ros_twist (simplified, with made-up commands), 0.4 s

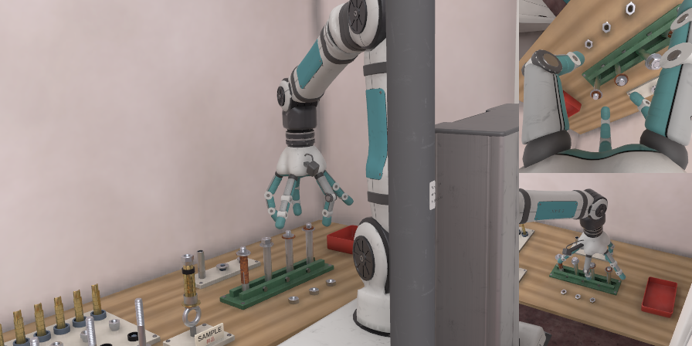R 404 -210 962, 0 0 -100, 100 -6 0, 94, tips 0 -60 147, 113 -37 129, 31 43 147, -31 43 147, -111 -36 131. Camera -417 850 1337, 65 -73 -20, -76 -65 -5

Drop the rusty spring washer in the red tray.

twist: {linear: {x: 0.036, y: -0.074, z: -0.002}, angular: {x: 0.01, y: -0.02, z: -0.02}}
gripper: {position: 0.062}
thumb: {thumb_x: 0.000, thumb_y: 0.029, thumb_z: 0.000}
index: {index_x: 0.000, index_y: 0.000, index_z: 0.000}
middle: {middle_x: -0.020, middle_y: -0.027, middle_z: -0.029}
ring: {ring_x: 0.021, ring_y: -0.027, ring_z: -0.029}
little: {little_x: 0.000, little_y: 0.000, little_z: 0.000}
